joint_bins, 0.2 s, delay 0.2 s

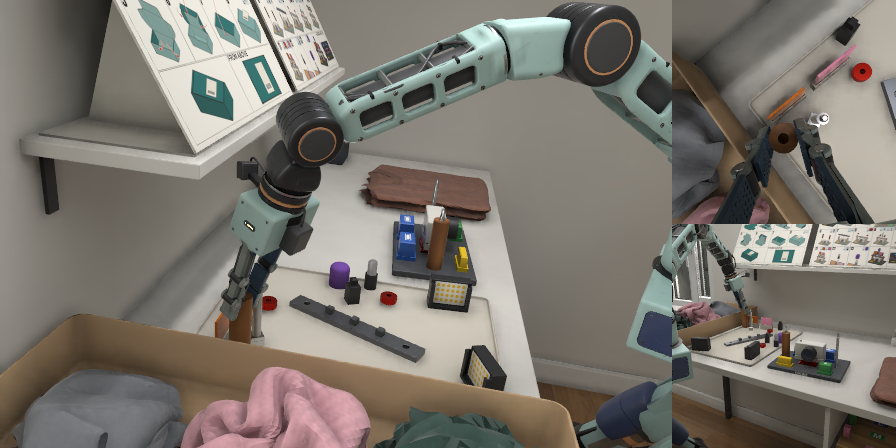R joints -48 54 0 61 -18 52 57, 561 476 114, 34 0 -94, 1 -100 0, 28. Torso joints 336. Base. Camera 81 995 530, 50 -78 -38, -82 -57 9

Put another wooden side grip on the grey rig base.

138 105 136 162 122 118 128 38 129 128 128 128
